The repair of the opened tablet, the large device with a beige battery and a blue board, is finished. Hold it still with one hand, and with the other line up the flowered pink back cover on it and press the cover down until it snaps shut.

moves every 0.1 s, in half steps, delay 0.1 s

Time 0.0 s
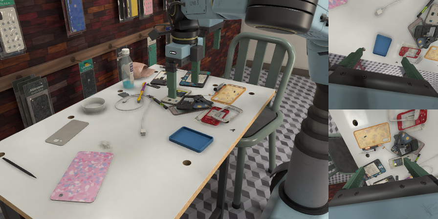C528 R538580509500600501445501417110e592542557 L510582434500600500555500583110e542516367

hold
L498500499
L489498495501502503500
L477496487502502505500
L464494478504504506500
L448492469505506509500e510516483
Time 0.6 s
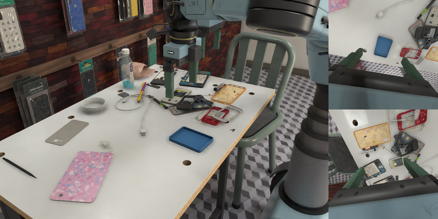C528 R538580509500600501445501417110e592542557 L508582432498600501556501583110e543518366

L436490458503508512500e514516480
L427490448502512514500e513530477
L422494436502514514500e510542478
L417500427501514516500e510550478
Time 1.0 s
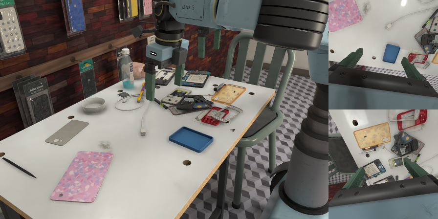C528 R538580509500600501445500417110e592542557 L495580424490599504561503579110e545523361

L421508420498516514500e509550482
L423518415496520514500
L428528415492524512500e497564492
L432540419489526508500
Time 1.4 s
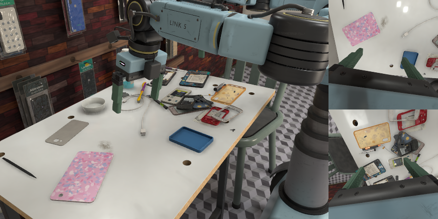C528 R538580509500600501445500417110e592542557 L478581407480598506570510571110e547534357

L439548429488530503500e483562512
L445556438485534499500e475568524
L449560454483538499500e475562530
L456560466482540496500e469548536
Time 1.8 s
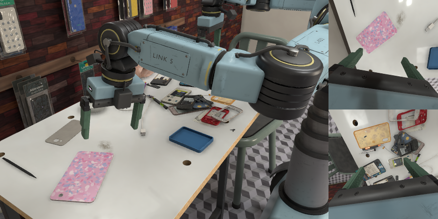C528 R538580509500600501445501417110e592542557 L464591391479598503584517552110e544548360

L461556479481544493500e466542544
L462548491480546491500e462536553
L466538502478546490500e460526556
L467528509478544490500e462514557
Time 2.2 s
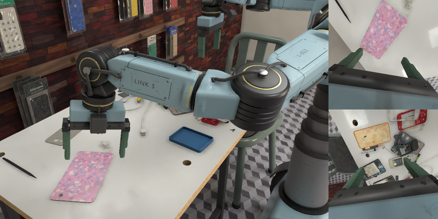C528 R538580509500600501445501417110e592542557 L456603386484599496596516521110e536558369

L470518512478542490500e462506557
L473506514480540491500e467500551
L477498516482536491500e473498547
L481494513484532492500e477492540
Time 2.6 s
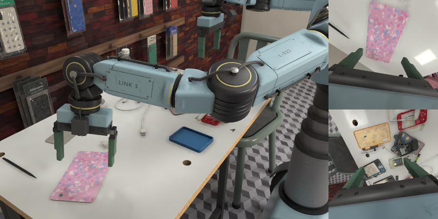C528 R538580509500600501445501417110e592542557 L449607388489598485599509488110e528560381

L481490511487526494500
L485490508489520495500
L491492505491514496500
L496494505495508497500
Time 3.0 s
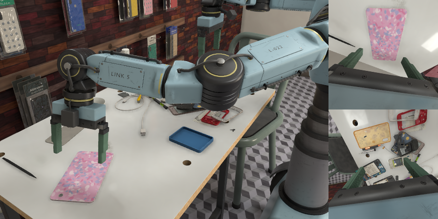C528 R538580509500600501445501417110e592542557 L446606391490597478595502468110e524558389

hold
L500500500
hold
hold
R503504512498510499474e507492512 L500502500
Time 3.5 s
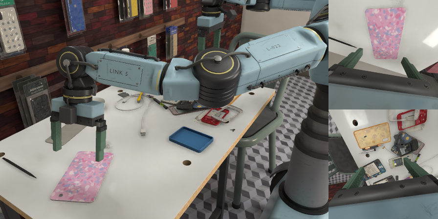C528 R538580509500600501445501417110e592542557 L445605391491597476593500464110e523557391

R508508526497520496500e513482524 L500502500502498501500
R513510542496532494500 L501502503503496499500
R516512550494542493500 L502504501503494499500
R519520558493554492500 L501508503503492499500
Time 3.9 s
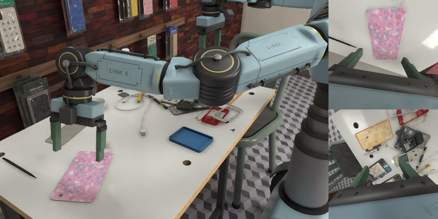C528 R540581515502600498431501428084e594540562 L445605391492597477594500466110e523557391

R519518562492560494500 L501504503503492499500
R518518560489562495500 L503504504503494499500
R515516556489564495500 L502504501503492499500
R515516553488564497500 L502506501505492498500
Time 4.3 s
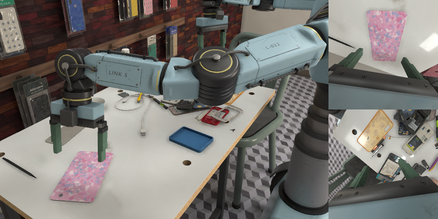C528 R543585528504599490406500465084e602544572 L446607392493597478596500471110e523557392

R515518553488562497500 L502504501505492498500
R515520553489562499500 L502504501503492499500
R511520552488562501500 L499504502503492499500
R510520553488564501500 L501504503504492500500
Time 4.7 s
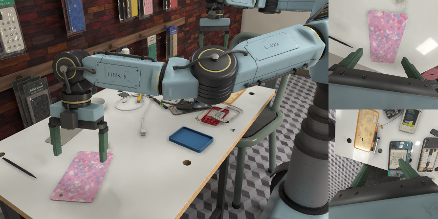C528 R546589540498598480401500511084e612549582 L446608392496598481597500477110e522557393

R512522554488564503500 L501504503504492500500
R512524554489562504500e560530533 L502504501503494499500
R509526555490562506500e558532527 L501504503503494499500
R510534558492562507500 L502504501504492500500
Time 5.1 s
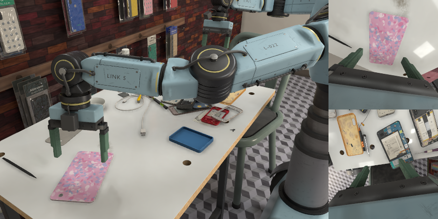C528 R549594551484596476417500555084e625554589 L446609393497599483598500482110e522557395

R512536559494562508500 L500504500504492500500
R510542553494554508500 L500506500503494499500
R507544545495544506500 L501506503502494501500
R506542529496526503500 L501504503502496501500
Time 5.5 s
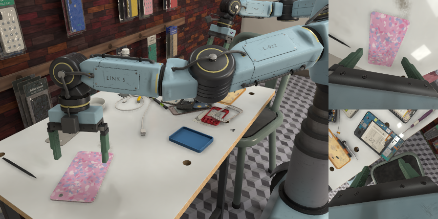C528 R551603563469593481447500585084e638560594 L446610393498599486599500488110e521557396

R505538518499510502500 L500504500
R502528510
R501518503
R500508500
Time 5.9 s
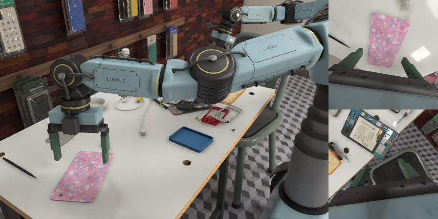C528 R552610567466593483454500589084e642563595 L446610393498599486599500489110e522558395

hold
hold
hold
R492508494497500505460 L502512501
R483518490494500513460 L502524501
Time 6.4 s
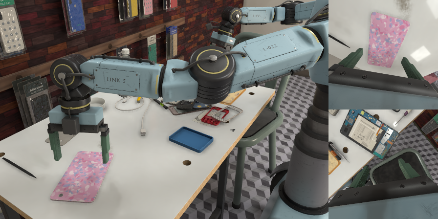C528 R552610567466593483454500589084e642564595 L446610393498599486599500489110e522558395

R483528490489500519465 L502534501500498500500
R488532492486500524500 L501536498
R495532496490502522500 L501532498
R497526496493502514500 L500526500
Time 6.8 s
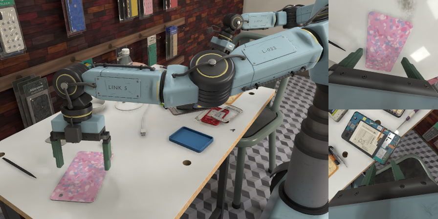C528 R548616565455586476454500589042e646569594 L447617393499599486599500490110e522560396

R498520499497500507500 L500520500
R498516499 L500512500
R500510500 L500506500
R500506500 L500504500
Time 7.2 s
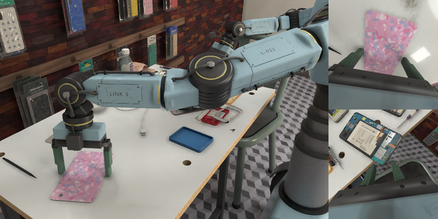C528 R548620564449582474454500589042e649572593 L447621393499599486599500490110e522562397

R500504500 L500504500
hold
hold
hold
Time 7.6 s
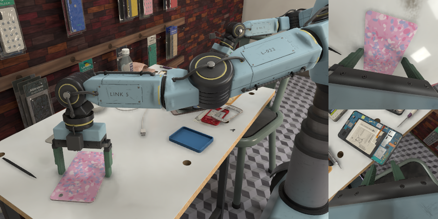C528 R548621564449582474454500589042e649573593 L447621393498599487599500490110e522562397

hold
R500500500500500500488 L500504500500500500491
hold
hold
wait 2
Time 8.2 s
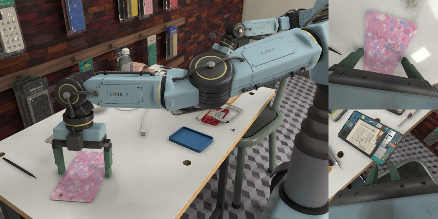C528 R548621564449582474454500589030e649573593 L447621393498599487599500490110e522562397

hold
L500500500500500500496
L500486500
L503468504
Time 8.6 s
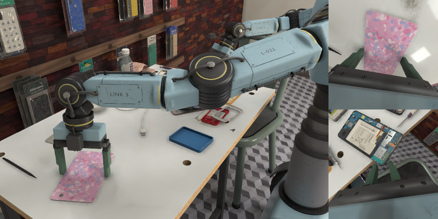C528 R548621564449582474454500589030e649573593 L447621393498599487599500490103e522562397

L510448516
L523438531500502500500
L540442552
L557452571500502500500
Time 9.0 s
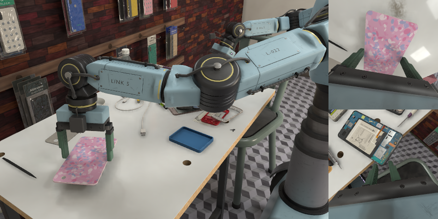C528 R548621564449582474454500589030e649573593 L450610398498599486599501489103e524561391

L564466584501504498500e515502469
L567478587501504498500
L568488590501504498500
L568492590501504498500e501508503
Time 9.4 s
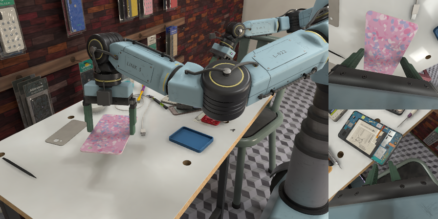C528 R548621564449582474454500589030e649572593 L463603415497599486599501486103e527562384

L567494592501504498500e497500507
L567494592501504498500e489488515
L569498593501504498500e487486518
L567498592501504498500e483484527
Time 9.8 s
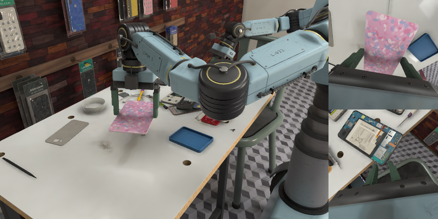C528 R548621564449582474454500589030e649573593 L478601434497599486599501483103e527562385

L567500592501504498500e482486533
L566498589501504498500e481486540
L568500590501506498500e480486548
L566502589e479480550
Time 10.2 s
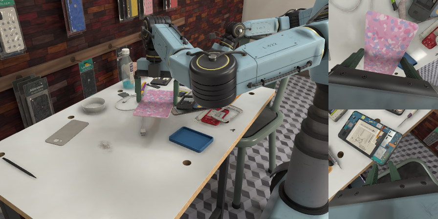C528 R548621564449582474454500589030e649572593 L492601454497599486598500480103e523559392

L566502589500504500500e479480559
L565502591502506501500e482486567
L568504590e485486575
L566506589501504498500e488488576
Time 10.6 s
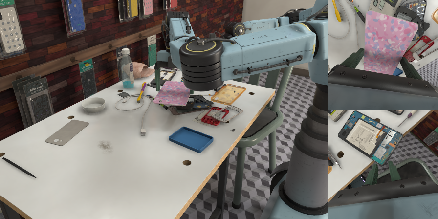C528 R548621564449582474454500589030e649573593 L507602473496599486597501477103e519555405

L566504589501504498500e493496585
L566506589500504500500e497494585
L567508587500504500500e503488592
L566510589500506500500e509494593
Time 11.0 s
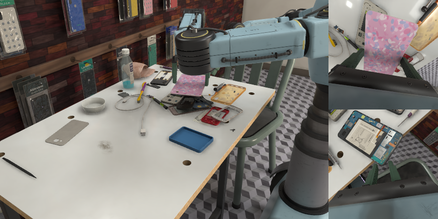C528 R548621564449582474454500589030e649573593 L521603492496599486597500474103e517553423

L564510588e517504594
L566514589500504500500e524510593
L567516587502504501500e531508594
L566520585
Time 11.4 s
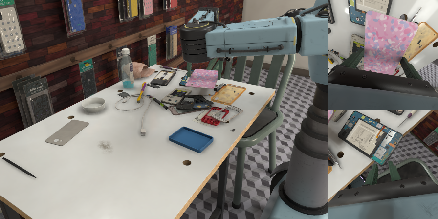C528 R548621564449582474454500589030e649572593 L536606511496599486596500471103e520553444

L555520575503502499500
L546522562
L535520548
L524516534500500500500
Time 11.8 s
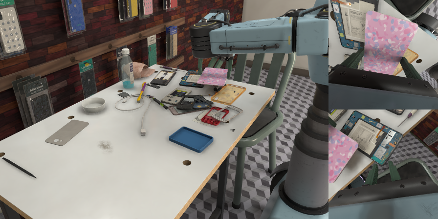C528 R548621564449582474454500589030e649573593 L547610527496599487595500470103e528556461

L515510520
L508506511
hold
hold
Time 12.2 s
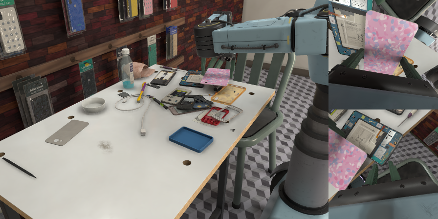C528 R548621564449582474454500589030e649573593 L550612531496599487595500470103e532557466

L500500500
hold
L497500501
L485500504
L470500508
L449500514
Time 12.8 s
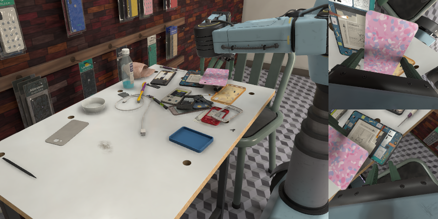C528 R548621564449582474454500589030e649573593 L548613531496599487595500470103e532557466

L434500517
L428502521
L433504526502498501500
L443510537
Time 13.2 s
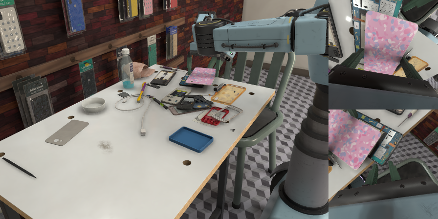C528 R548621564449582474454500589030e649573593 L534613535497599486595499470103e533556468

L458516546501500503500
L486518544
L509518537
L515516525
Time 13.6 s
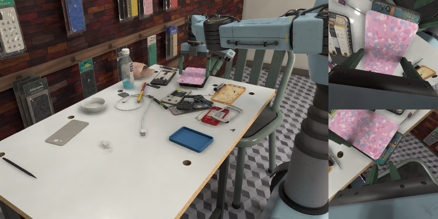C528 R548621564449582474454500589030e649573593 L528616544496599487595500470103e540556476

L510514516
L506510507
L503506504
L502502501
